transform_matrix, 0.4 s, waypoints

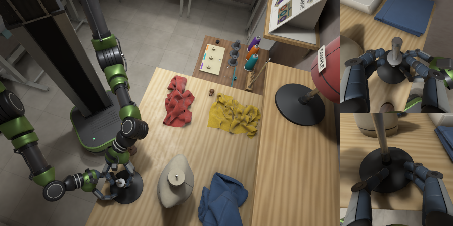R 691 -43 31, 63 58 -52, 72 -69 9, 33, tips 0 -25 146, 12 25 146, -12 25 146. L 697 1 141, 61 -35 -71, -50 -87 0, 45, tips 0 30 145, 12 -33 147, -12 -32 146. Camera 862 104 926, -37 25 -89, 52 86 3
right matrix: 0.306 0.715 0.629 0.691 0.425 -0.693 0.582 -0.043 0.852 0.089 -0.516 0.031; gripper: 0.033; thumb: 0.000 -0.025 0.146; index: 0.012 0.025 0.146; middle: -0.012 0.025 0.146
left matrix: 0.614 -0.495 0.614 0.697 -0.349 -0.869 -0.352 0.001 0.708 0.002 -0.707 0.141; gripper: 0.045; thumb: 0.000 0.030 0.145; index: 0.012 -0.033 0.147; middle: -0.012 -0.032 0.146

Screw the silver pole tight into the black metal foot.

right matrix: 0.310 0.714 0.627 0.686 0.441 -0.693 0.571 -0.047 0.842 0.099 -0.530 0.041; gripper: 0.075; thumb: 0.000 -0.053 0.144; index: 0.012 0.043 0.146; middle: -0.012 0.044 0.146
left matrix: 0.617 -0.496 0.611 0.688 -0.351 -0.868 -0.350 0.006 0.704 0.002 -0.710 0.150; thumb: 0.000 0.031 0.145; index: 0.012 -0.030 0.147; middle: -0.012 -0.031 0.146
